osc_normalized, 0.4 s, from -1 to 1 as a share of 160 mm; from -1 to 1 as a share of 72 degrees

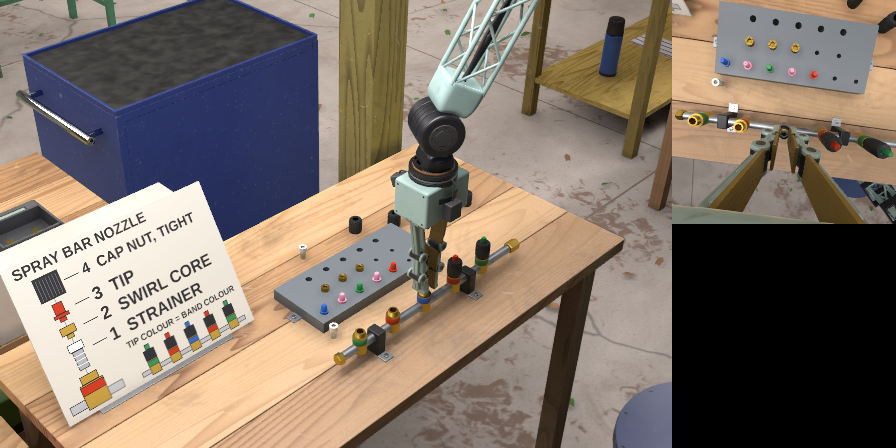R 769 191 102, 0 0 -100, -69 -72 0, 16. Base. Camera 890 1667 1248, 3 -82 -57, -100 -4 0

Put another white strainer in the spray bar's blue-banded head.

[0.001, 0.000, -0.006, 0.000, 0.000, 0.000, 0.66, 0.000, 0.000, 0.000]
